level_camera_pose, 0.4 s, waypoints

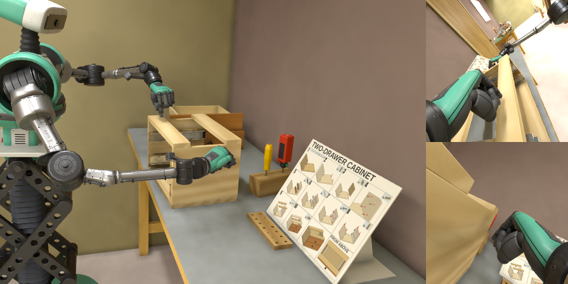R 68 482 1289, 45 62 64, 52 -77 38, 0, tips 21 44 81, 17 48 125, 6 44 74, -10 40 66, -22 39 60. L -183 375 1541, 17 95 -27, -49 32 81, 0, tips 21 -44 80, 17 -48 124, 6 -43 75, -10 -40 66, -22 -39 59. Base. Camera 646, 2 30 95, 100 -5 0
R517620572545562564552423538000t500500500i500500500m500500500r500500500l500500500 L454594635517595473451532581000t500500500i500500500m500500500r500500500l500500500 B500500500

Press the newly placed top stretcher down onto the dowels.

R517621572545562564552423538000t501501500l501500500 L446596656517595473451532581000t500499500i500500501m500501500 B500499500
